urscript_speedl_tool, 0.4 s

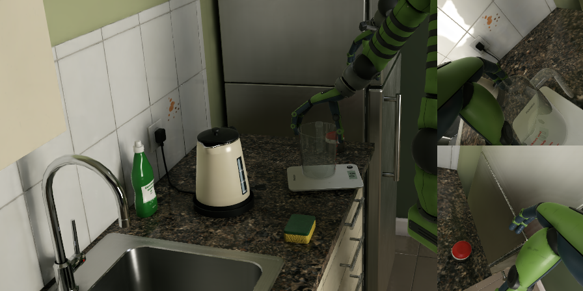R 428 561 1926, 0 100 0, -39 0 92, 118, tips 15 -28 141, 23 110 144, 6 110 144. L 246 678 1705, -19 98 -11, 90 13 -41, 117, tips 15 25 141, 23 -107 144, 6 -107 144. Camera 835, -3 37 93, 100 8 0

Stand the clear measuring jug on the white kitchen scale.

speedl(in_tool([0.000, 0.000, 0.000, 0.00, 0.00, 0.00]), a=5) # right
rq_move(0) # right
set_thumb([0.000, 0.000, 0.000]) # right
set_index([0.000, 0.000, 0.000]) # right
set_middle([0.000, 0.000, 0.000]) # right
speedl(in_tool([0.002, -0.001, 0.000, 0.00, 0.00, 0.00]), a=5) # left
rq_move(22) # left
set_thumb([0.003, 0.002, 0.002]) # left
set_index([0.000, 0.000, 0.000]) # left
set_middle([0.000, 0.000, 0.002]) # left
